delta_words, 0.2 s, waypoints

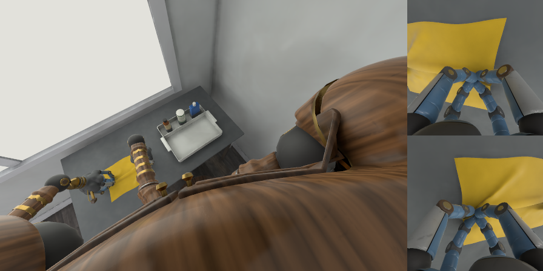R -402 925 215, -21 97 -16, -96 -17 23, 7, tips 0 -15 174, 10 2 172, 0 12 173, -11 2 173. L -592 926 91, 23 97 12, -18 17 -97, 6, tips 0 14 174, 8 2 170, 2 -12 173, -10 -3 171. Base. Camera 943, 0 91 41, 100 0 0

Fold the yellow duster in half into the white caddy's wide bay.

R right 2 up 1 away 2 tipaway 0 close 7t500510495i487498492m500485491r515498490 L left 3 up 1 near 1 tipaway 0 close 6t500491495i490498494m499514492r513503493 B500500500
